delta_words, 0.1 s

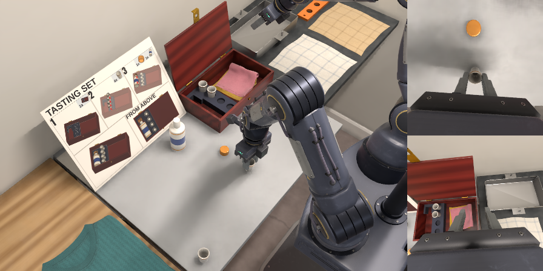R 195 903 1171, -44 82 37, 65 0 76, 45. L 154 1108 739, 1 100 0, 72 0 69, 31. Base. Camera 1149, 1 80 61, 100 -1 0

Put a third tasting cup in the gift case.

L left 1 up 7 away 4 close 5 B500500500
